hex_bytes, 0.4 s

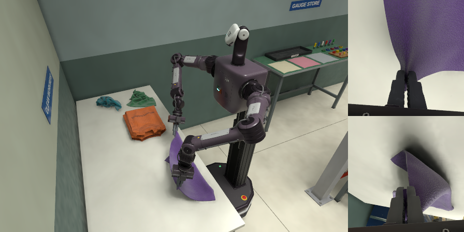R -22 978 1108, -14 75 -65, 94 31 15, 3. L 0 996 715, -21 98 -8, 98 21 -1, 4. Base. Camera 1921, -2 60 80, 100 3 0

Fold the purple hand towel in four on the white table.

61B56A76388876F852FDC6BD78855B98B781684FAC800800800
